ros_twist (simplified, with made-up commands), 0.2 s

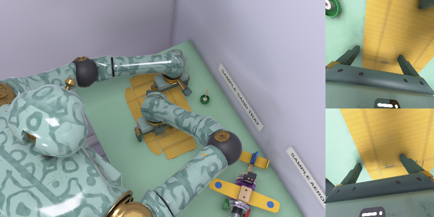R 380 -32 13, 2 -1 -100, 90 -43 2, 110. L 534 29 13, -1 1 -100, -90 43 2, 109. Base. Camera -59 -370 1383, 35 25 -90, 64 -77 3

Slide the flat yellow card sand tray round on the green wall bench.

right_twist: {linear: {x: -0.014, y: 0.004, z: 0.024}, angular: {x: 0.03, y: 0.06, z: 0.27}}
right_gripper: {position: 0.104}
left_twist: {linear: {x: -0.046, y: 0.064, z: 0.004}, angular: {x: -0.04, y: -0.02, z: 0.30}}
left_gripper: {position: 0.103}
cmd_vel: {linear: {x: 0.000, y: 0.000}, angular: {z: 0.00}}
